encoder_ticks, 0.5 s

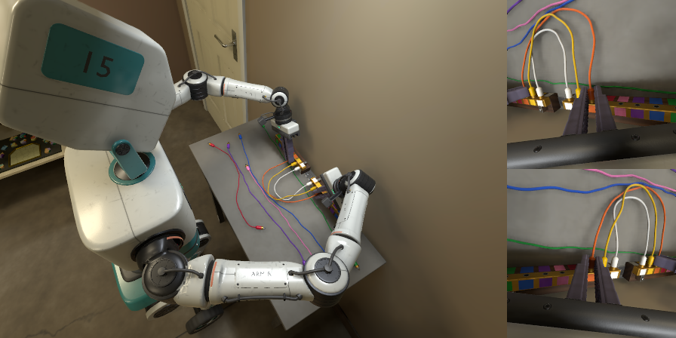R joints 93 35 -103 69 -61 67 -152, 578 -150 863, 1 43 -90, 2 90 43, 11. L joints 86 21 -92 62 -72 70 -144, 583 39 863, -1 -43 -90, 3 90 -43, 11. Torso joints 314. Base. Camera 140 -423 1693, 29 49 -82, 86 -51 0
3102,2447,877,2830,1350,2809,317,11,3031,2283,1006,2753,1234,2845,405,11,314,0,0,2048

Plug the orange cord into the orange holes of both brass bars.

3102,2449,877,2829,1351,2813,317,24,3032,2286,1005,2758,1234,2846,408,24,315,0,0,2048
